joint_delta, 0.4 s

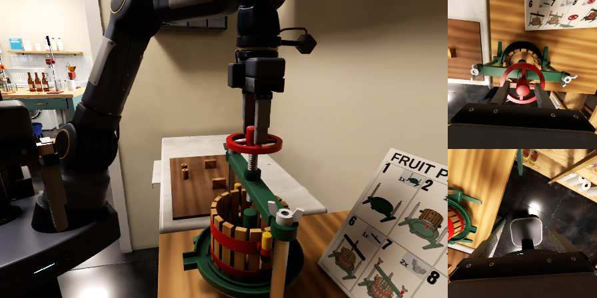R joints -35 35 5 74 -18 85 44, 445 26 279, 0 0 -100, 0 -100 0, 110. L joints 13 13 4 73 -21 90 52, 444 386 320, 1 0 -100, 88 -47 1, 52. Torso joints 533. Base. Camera 731 68 436, -71 62 -33, 65 76 1

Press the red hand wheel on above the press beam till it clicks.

L493500502476499526500500 B500500500
